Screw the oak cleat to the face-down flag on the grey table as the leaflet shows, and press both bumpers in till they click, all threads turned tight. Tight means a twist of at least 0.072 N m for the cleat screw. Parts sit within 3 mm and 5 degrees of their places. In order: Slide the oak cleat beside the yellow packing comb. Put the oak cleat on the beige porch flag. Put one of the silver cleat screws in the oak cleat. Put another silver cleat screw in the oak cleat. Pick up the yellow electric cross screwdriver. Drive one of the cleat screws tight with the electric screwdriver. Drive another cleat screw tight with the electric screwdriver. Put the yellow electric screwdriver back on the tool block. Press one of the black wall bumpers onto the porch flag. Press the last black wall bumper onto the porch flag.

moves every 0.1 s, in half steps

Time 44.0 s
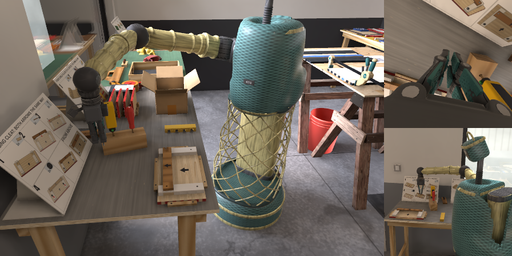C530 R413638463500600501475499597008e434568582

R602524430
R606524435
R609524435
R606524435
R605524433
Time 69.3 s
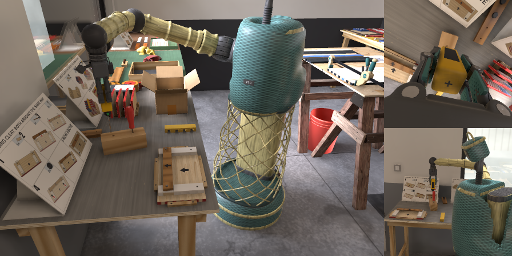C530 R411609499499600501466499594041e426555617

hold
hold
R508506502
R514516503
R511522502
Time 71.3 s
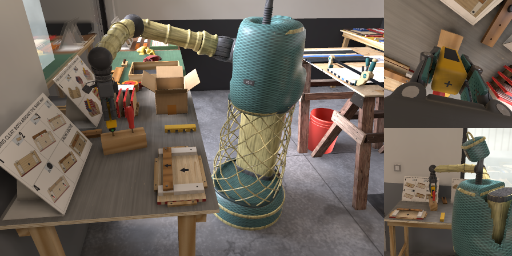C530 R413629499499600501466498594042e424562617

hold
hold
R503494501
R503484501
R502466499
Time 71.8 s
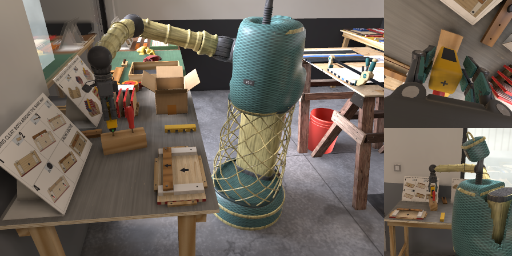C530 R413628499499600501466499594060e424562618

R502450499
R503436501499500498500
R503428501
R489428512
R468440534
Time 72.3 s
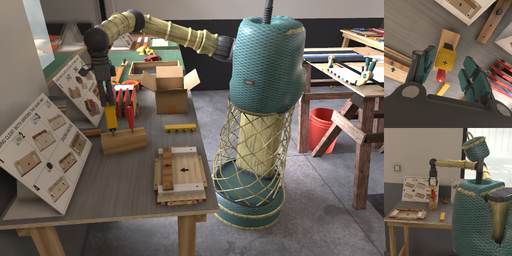C530 R413613499500600500466500594060e425556619

R447466558500500500474
R432500574500502500500
R424532574500504500500e484532565
R425554564500504500500e484540555
R430570550500506500500e487540541
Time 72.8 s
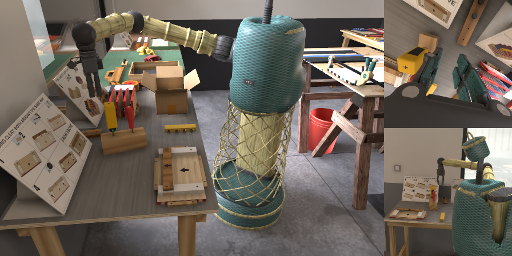C530 R394613518501600500468500595034e422561634

R433584536501508502500
R431588523501510502500
R432592515500512500500
R430590507498514501500
R426588502499514503500
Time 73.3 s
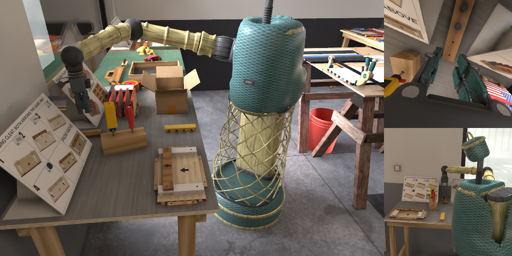C530 R375637524501600500478500598034e420571635

R429582495499514503500
R436574488500514500500
R449556489498512501500
R464536490499508503500
R481518494499506503500
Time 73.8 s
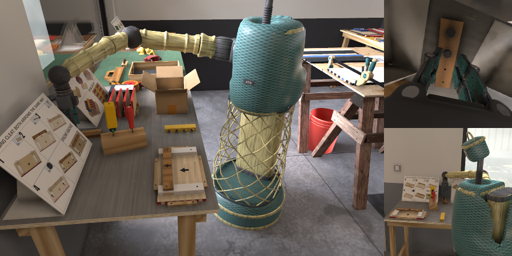C530 R359655523501600500489500599034e419579625

hold
hold
hold
hold
hold
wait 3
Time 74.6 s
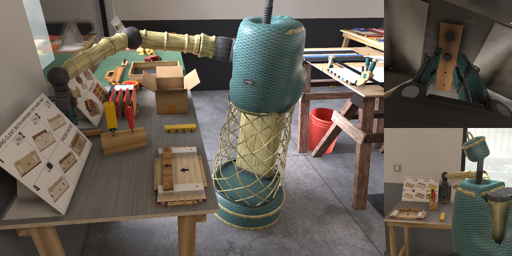C530 R358656522500600500490500600034e419579624

R504510499
R507522500
R507528500
R504526499
R503522501
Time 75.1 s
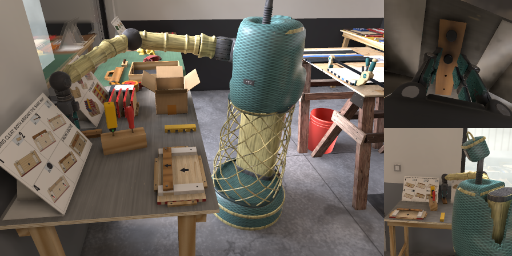C530 R359662522500600500490500600034e419581624

R503518501
R502510499
hold
hold
R501498502500500500466
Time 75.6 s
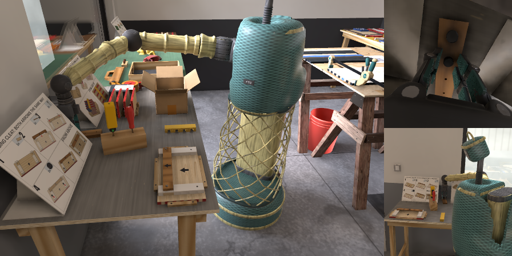C530 R359664522500600500490500600034e419582624

hold
hold
hold
hold
hold
R502482499
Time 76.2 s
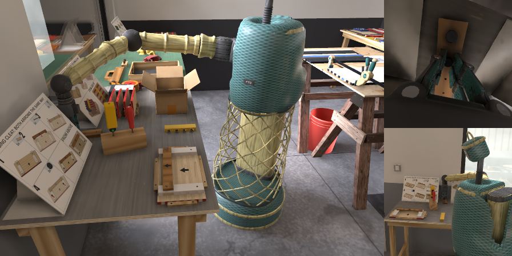C530 R359664523500600500490500600017e419582624

R503464501
R506446501
R516440501
R555452506
R597470511
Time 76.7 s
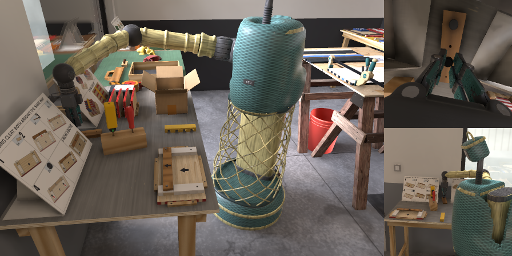C530 R364653523500600500490500600017e419576629

R621480517
R628482517e500490560
R629486516e501496550
R629486516e501496540
R629486518
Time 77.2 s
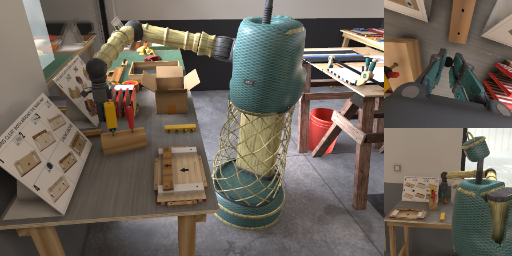C530 R401648527499600499490500600017e419573644

R629484518
R629484516
R629484516
R629486516
R629486511
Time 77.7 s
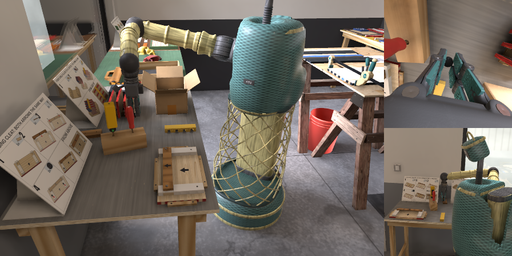C530 R432644531499600499490501600017e420570650

R625492492e502486467
R618502468e502482436
R605514438e504480403
R593520417502500499500e508480381
R591524406e514484372
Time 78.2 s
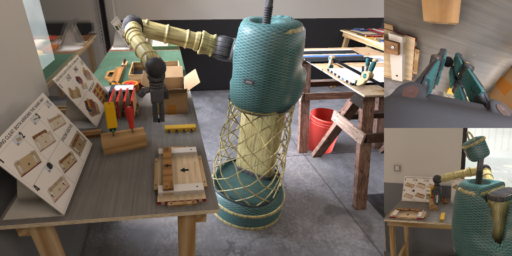C530 R461645520500600500490500600017e421565630

R590524405
R588524406
R588524409
R583522412
R572520421
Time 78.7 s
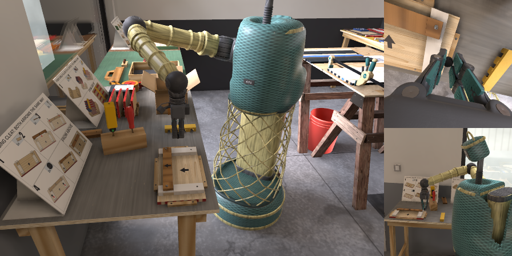C530 R484651496500600501490499600017e429562597

R554516441e526512429
R537510462
R519506482
hold
hold
hold
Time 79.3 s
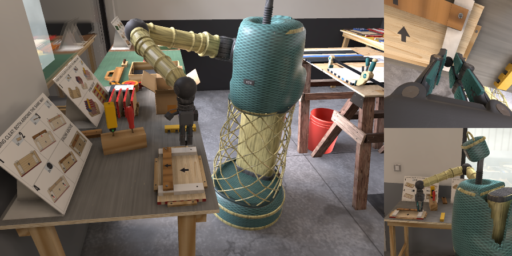C530 R493653487500600500490500600017e434563585

hold
hold
R500500500
R498500501
hold
R500500500
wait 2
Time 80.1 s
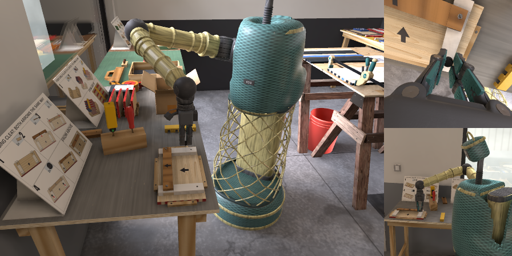C530 R493654487500600500490500600017e434563586

R514508500
R527514501
R529518500
R523518499
R514518500
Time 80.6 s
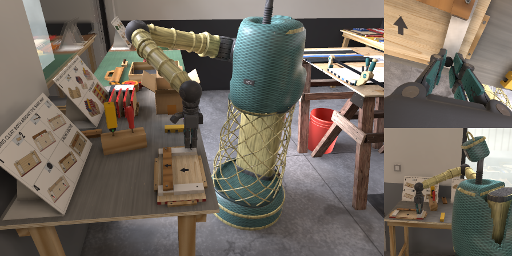C530 R498658486500600500490500600017e435564582

R506516501
R501514502
R500514500
hold
R500502500
hold
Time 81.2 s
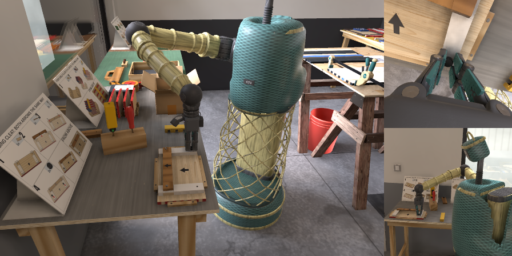C530 R498661487500600500490500600017e435566581

hold
R500508500
R500514500
R500518500
R500524500
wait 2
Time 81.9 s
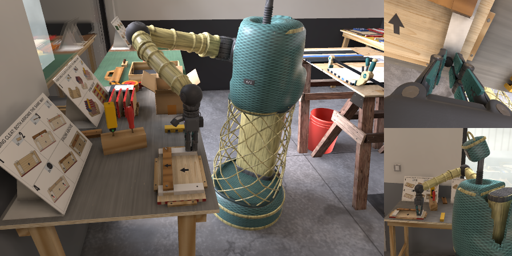C530 R498661487500600499490501600017e435566581

R500512500
R500502500502500499517
R501498502
hold
R502498499
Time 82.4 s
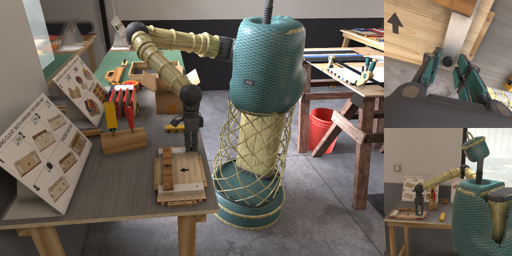C530 R498661487500600500490500600034e435566581

R502496499
R500480500
R495462503
R475454524
R452456547
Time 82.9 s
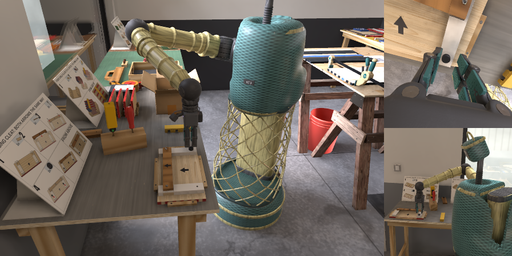C530 R496654489500600500490500600034e434562585

R427466567
R414478580e458506611
R411482583
R409482584
R411482585
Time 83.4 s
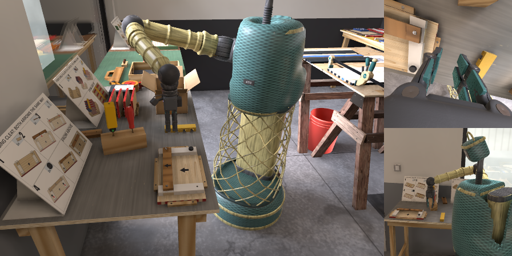C530 R477648507501600500490501600034e424563615

R411482585
R409482584e484524618
R408484582
R401490568
R395494548
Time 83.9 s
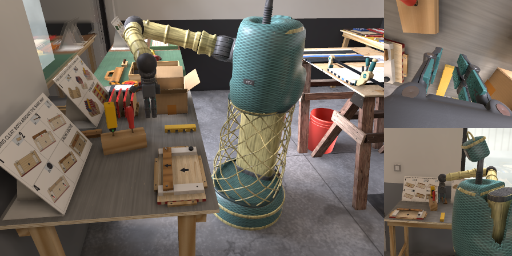C530 R449643531501600499490501600034e420568647

R386504517
R379512493501500502500
R377516480
R376518478
R376518478e495514472
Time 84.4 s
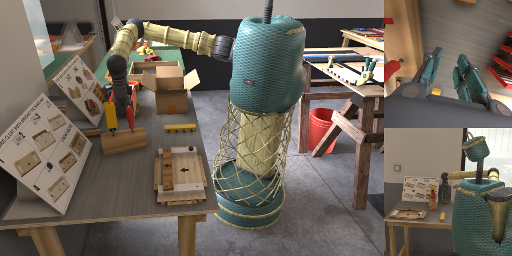C530 R420646532501600500490500600034e420572650

R378516477
R377516480
R377516480
R377516480
R376518478
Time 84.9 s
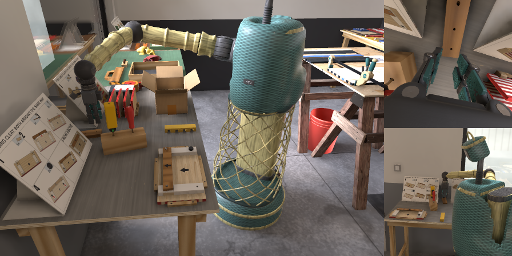C530 R383651527502600501490500600034e419575640

R377518475
R381518475
R391516472
R403514472
R430510475
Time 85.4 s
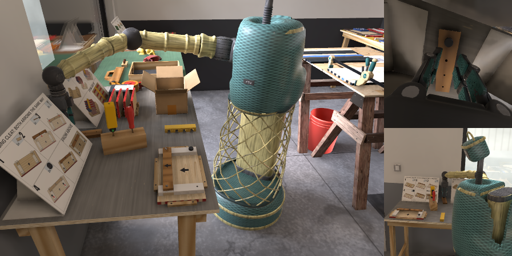C530 R352655521502600501490500600034e420580618

R456506482
R479502490
hold
hold
hold
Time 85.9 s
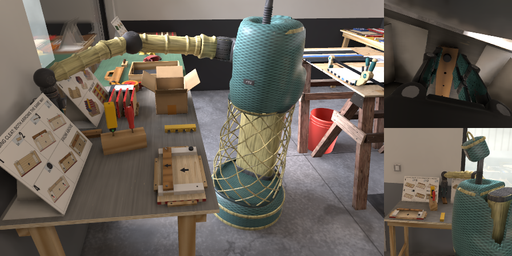C530 R346656519501600500490500600034e421582611

hold
hold
hold
R502496499
hold
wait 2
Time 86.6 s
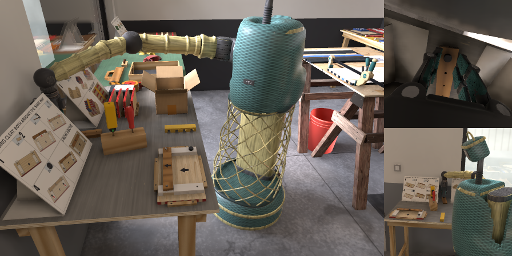C530 R346656519500600500490500600034e421582611

R504510499
R507522500
R507528500
R506528501
R504524502
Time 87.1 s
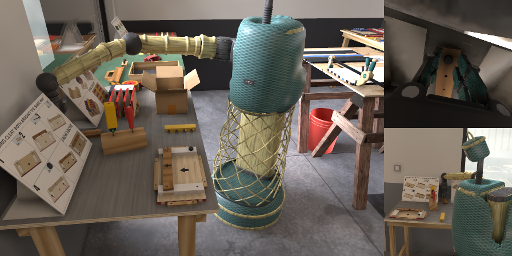C530 R347661519500600501490499600034e421584611

R503518501
hold
R502502499
R502498499498500501466
hold
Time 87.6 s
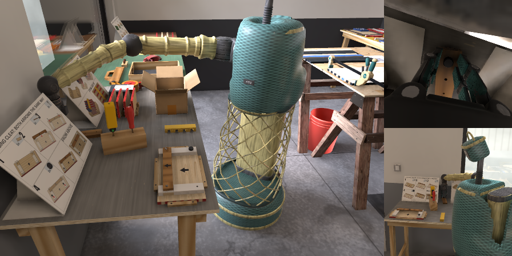C530 R347665519500600500490500600034e420585612

R501498502
hold
hold
hold
R502482499
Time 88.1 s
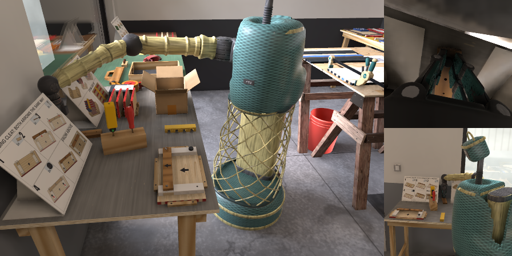C530 R347664519500600500490500600017e420585612

R502464499
R506446501
R513438505
R545434516
R578434522
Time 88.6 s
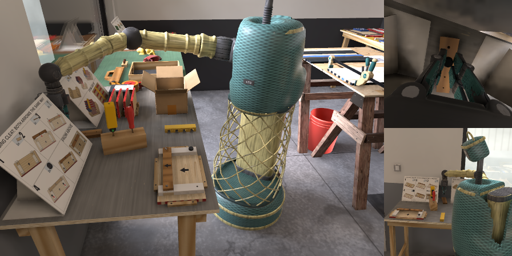C530 R353650521499600500490500600017e420578618

R599434514
R609436493
R605446459
R595454430
R579464407e512484429
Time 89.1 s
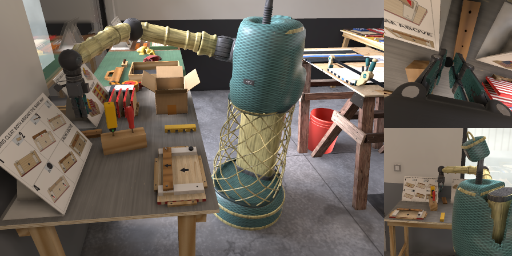C530 R379635512499600500490500600017e421568626

R569472395
R562480389
R560482386500498500500
R565490390
R575498398
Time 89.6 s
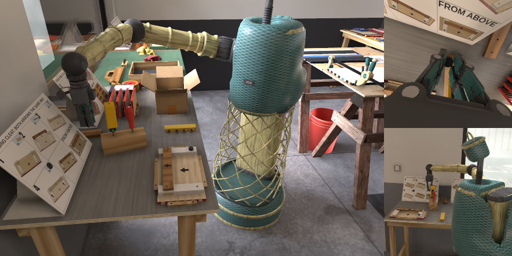C530 R394631485500600501490499599017e427565600

R588508413
R599512425
R607518437
R612522445
R615524448
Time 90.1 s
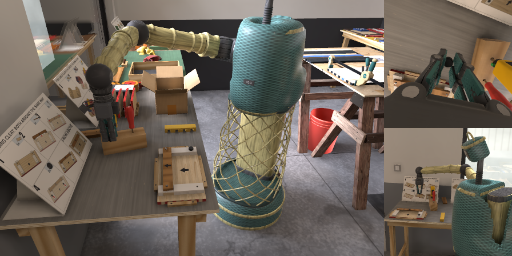C530 R424635463499600500490500599017e434564583

R614524451
R615526453
R615528453
R614528451
R611526450
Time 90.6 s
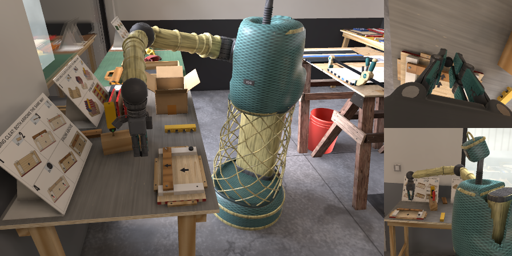C530 R455643450499600500490500599017e443565569

R613528449
R613528449
R612528448
R610528449
R603526452
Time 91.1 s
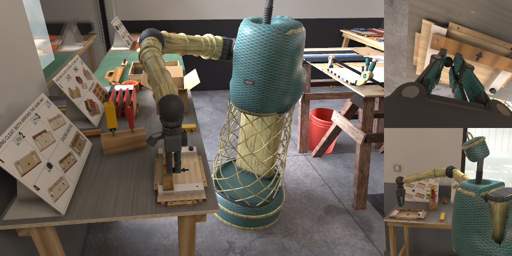C530 R485651436500600500490500599017e456568551

R593522458
R569516470499500498500
R542510481
R519504492
R506500498
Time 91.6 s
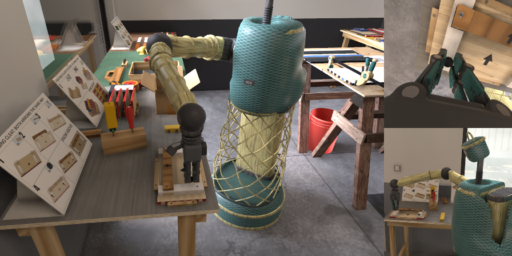C530 R499654430500600500490500599017e465571542

hold
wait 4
R498500501
hold
hold
hold
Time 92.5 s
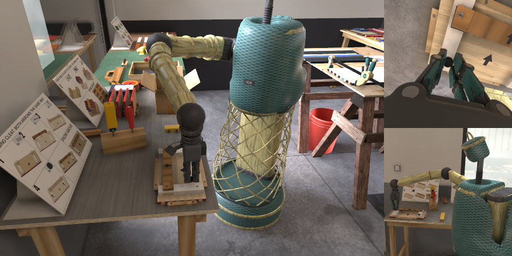C530 R498654430500600500490500599017e465571542

R514508500
R526516499
R526520499
R519518499
R511516502
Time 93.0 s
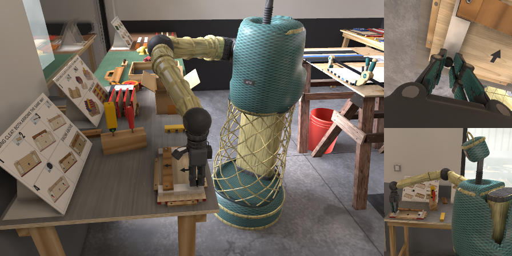C530 R503658429500600500490500599017e467572540

R504516502
R500514500
R500514500
hold
hold
R500510500
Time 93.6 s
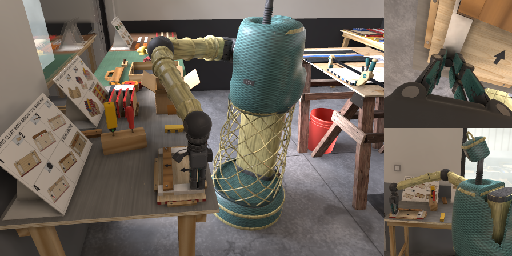C530 R504661430500600500490500599017e467574540

R500514500
R500520500
R500524500
R500524500
hold
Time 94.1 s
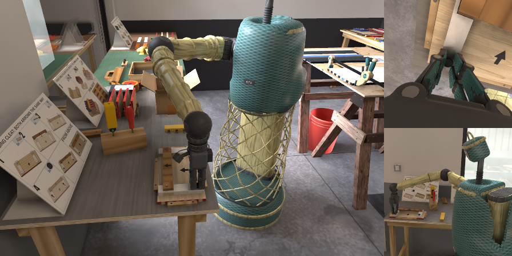C530 R504661429500600499490501599017e467574540

hold
R500512500
R500502500503500501517
R501500502
hold
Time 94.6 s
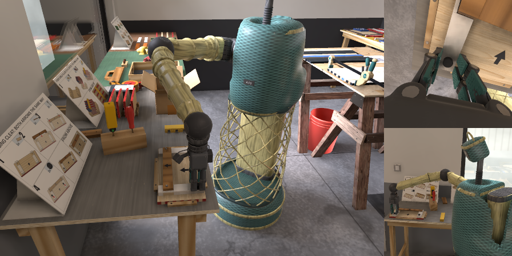C530 R504662430500600500490500599034e467574540

hold
R500494500500500500526
R500480500
R500458500
R500426500
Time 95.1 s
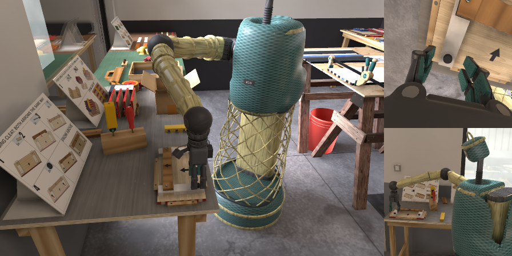C530 R504655430500600500490500599060e467572540

R502404499
R502396499
R501400502
R501422502
R500450500
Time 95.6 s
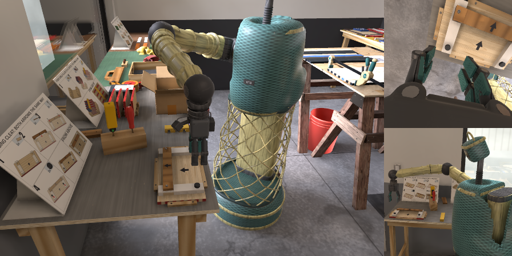C530 R504630430500600500490500599060e468560543

R499478498
hold
hold
hold
hold
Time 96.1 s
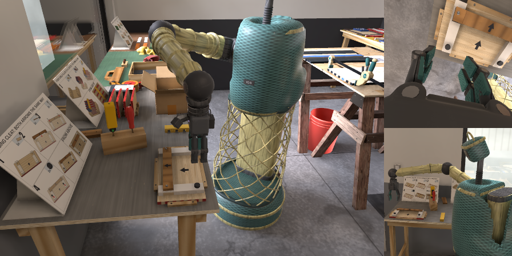C530 R504629430500600500490500599060e469558543

hold
hold
hold
hold
hold
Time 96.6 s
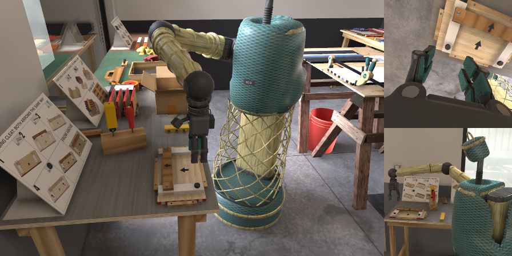C530 R504629430500600500490500599060e469558543

done
